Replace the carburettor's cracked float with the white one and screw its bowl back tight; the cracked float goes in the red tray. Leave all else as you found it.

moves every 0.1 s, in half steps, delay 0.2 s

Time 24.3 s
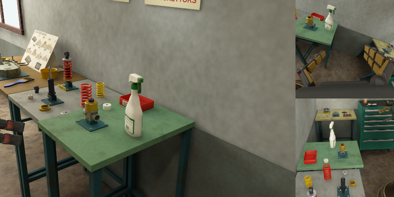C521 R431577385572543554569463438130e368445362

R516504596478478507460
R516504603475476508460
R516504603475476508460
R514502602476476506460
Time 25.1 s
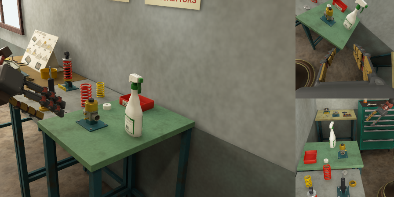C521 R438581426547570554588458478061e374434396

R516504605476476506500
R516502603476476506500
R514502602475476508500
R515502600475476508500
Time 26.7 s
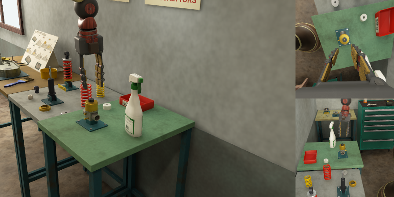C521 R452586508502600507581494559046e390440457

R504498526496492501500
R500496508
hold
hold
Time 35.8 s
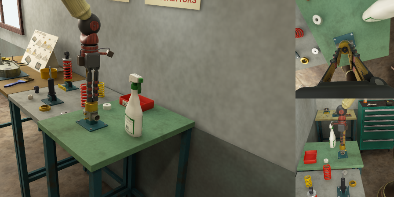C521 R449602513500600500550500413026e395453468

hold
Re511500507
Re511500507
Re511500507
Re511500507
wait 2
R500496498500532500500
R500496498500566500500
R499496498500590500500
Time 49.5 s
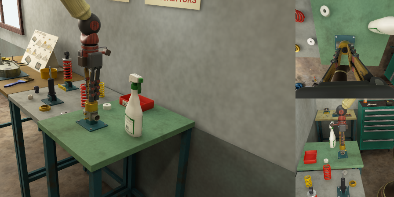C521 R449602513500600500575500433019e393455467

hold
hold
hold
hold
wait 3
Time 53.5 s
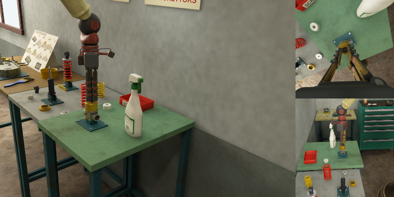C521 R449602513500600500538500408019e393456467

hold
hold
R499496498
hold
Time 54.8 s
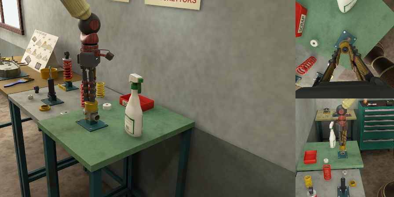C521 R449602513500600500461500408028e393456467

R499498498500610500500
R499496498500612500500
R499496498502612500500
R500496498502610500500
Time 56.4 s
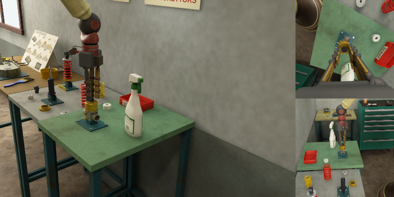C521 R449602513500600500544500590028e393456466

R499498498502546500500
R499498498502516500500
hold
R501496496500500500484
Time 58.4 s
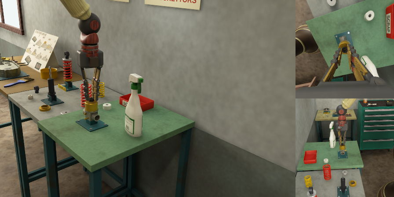C521 R449602513500600500586500551019e393456466

R500496500502408500500
R500496500502394500500
R500496500500388500500
R500496500500388500500
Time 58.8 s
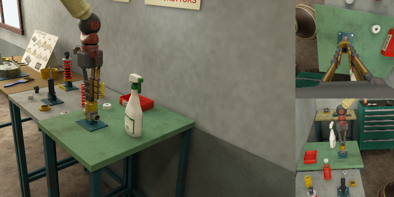C521 R449602512500600500550500586019e393456466

R500496500502388500500
R500496500502388500500
R500496500500388500500
R500496500500388498500
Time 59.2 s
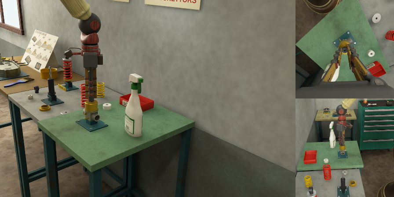C521 R449602512500600500471500596019e393456466

R500496500502386500500
R500496500502386500500
R500496500500388500500
R500496500500388500500
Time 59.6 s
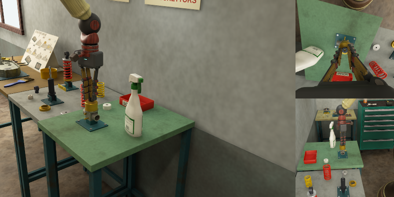C521 R449602512500600500410500543019e393456466

R500496500502388500500
R500496500502388500500
R500494500500390500500
R500494500500390498500
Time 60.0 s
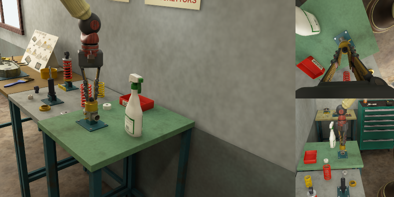C521 R449602513500600500407500462019e393456466

R500492500502388500500
R500492500500388500500
R500492500500388498500
R500490500502392499500
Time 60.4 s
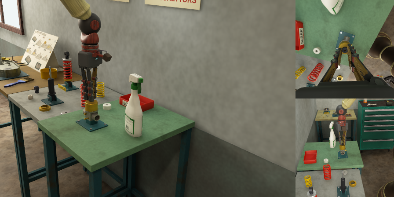C521 R449602513499600500465499406019e392456466

R500490500500404500500
R500490498500420500500
R500490498502452500500
hold
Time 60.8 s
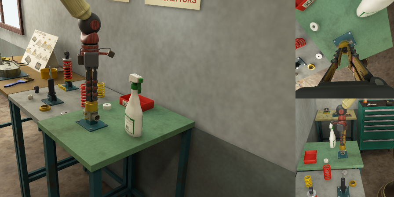C521 R449602513500600499538499408019e392456466

hold
hold
R500494500
R500496500502500499510
R500496500502500499509
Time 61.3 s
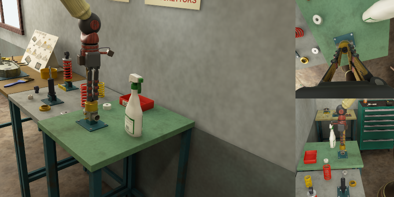C521 R449602513500600499551500414019e392456466

R500496500500500500500
Re511502507
hold
R497502495
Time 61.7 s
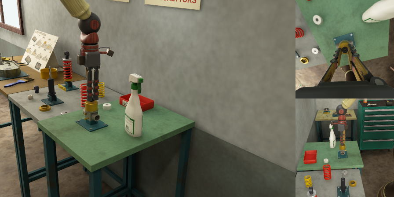C521 R449601513500600500551500414023e392456466

hold
hold
hold
hold
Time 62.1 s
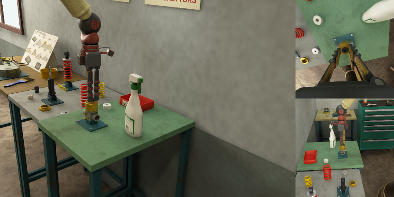C521 R449602513500600500551500414028e393456466

R499496498500532500500
R499496498500566500500
R499496498502588500500
R499498496502600500500
R499498496500608500500
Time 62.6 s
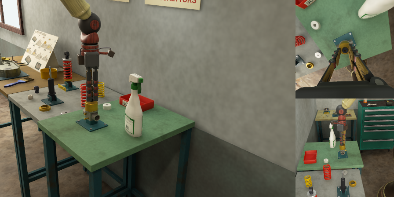C521 R449602513500600500529500404028e393456466

R499498498500610500500
R499496498500610500500
R499496498500608500500
R499496498500608500500
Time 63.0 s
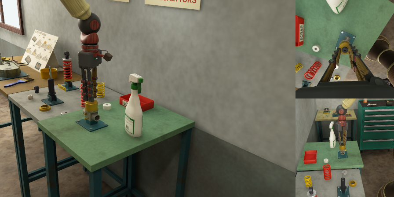C521 R449602513500600500454500411028e392456466

R499496498500610500500
R499496496500610500500
R499498496500608500500
R499498498500608500500
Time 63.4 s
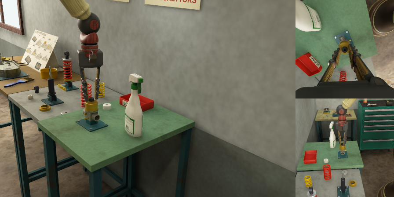C521 R449602513500600500404500473028e392456466

R500496498502606500500
R500496498502596500500
R499496496500578500500
R499496498500546500500
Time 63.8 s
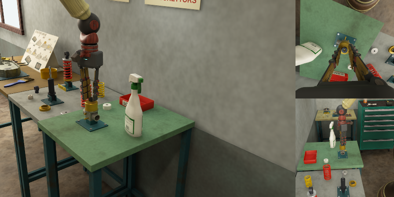C521 R449602513500600500413500550028e392456466

hold
hold
R499496498500500500484
hold
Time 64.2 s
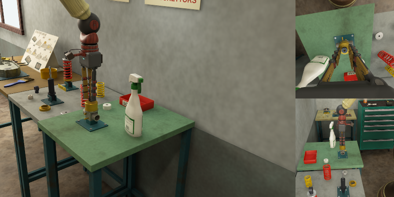C521 R449602513500600500438500578028e392456466

hold
hold
hold
hold
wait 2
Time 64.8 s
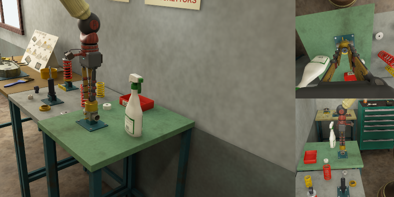C521 R449602512500600500438500578020e392456466

hold
R498496500502500500490
hold
R498496500500500500500
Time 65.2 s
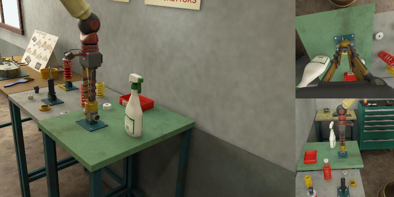C521 R449602512500600500438500578019e392456466

hold
hold
hold
hold
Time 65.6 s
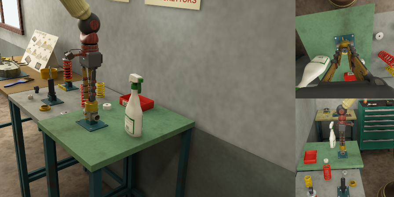C521 R449602512500600500438500578019e392456466

R498496500500468500500
R498496500500434500500
R498496500500410500500
R498496500500398500500
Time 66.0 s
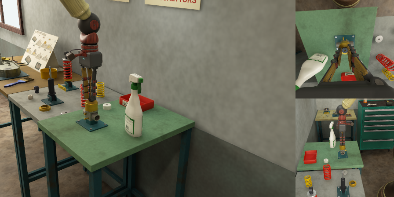C521 R449602512500600500426500568019e392456466

R498496500500392500500
R498496500500390500500
R498496500500390500500
R498496500500390500500
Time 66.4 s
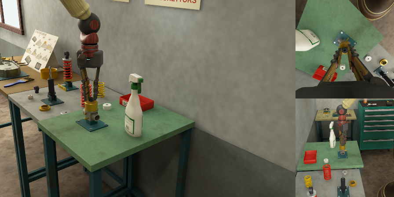C521 R449602512500600500400500500019e392456466

R496494499500388500500
R496494499500388500500
R496492499500390500500
R496492499500390500500
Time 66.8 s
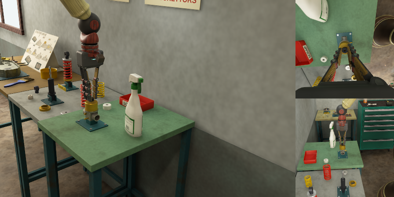C521 R449602512500600500432500427019e392456466

R496492499500390500500
R497490497500392500500
R497490497500402500500
R497492497500420500500
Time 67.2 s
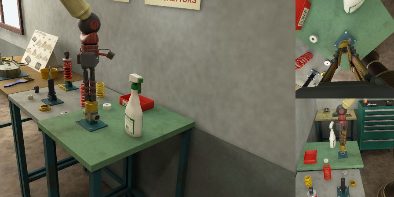C521 R449602513500600500505500400019e392456466

R499498498500454500500
R500500498500484500500
hold
Re514506512
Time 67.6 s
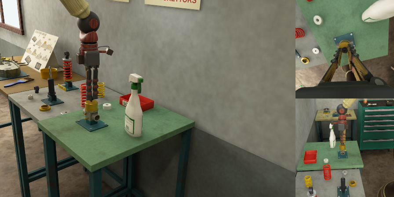C521 R449601513500600500550500414019e392455466

hold
hold
R499482496
R499470487500504502500
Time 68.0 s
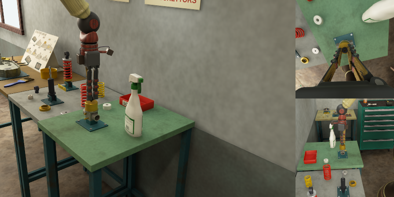C521 R449601513501600500551500414019e392455466

R500472459500512500500
R499486428500522500500
R500496405502530500500
R501500395500534500500
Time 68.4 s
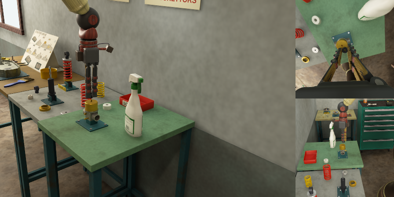C521 R449597507500600500545500411019e391452463

R501514393500534500500
R501530402498530500500
R499560428498522500500
R500584459498514500500
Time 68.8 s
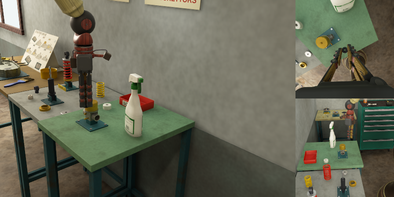C521 R449599485500600501522501402019e392447452

R498594481
R499586494
R496566499
R496548501
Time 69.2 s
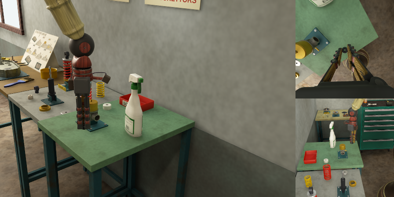C521 R449617477499600500513500401019e400456451

R498530501
R498520500
R498508500
hold
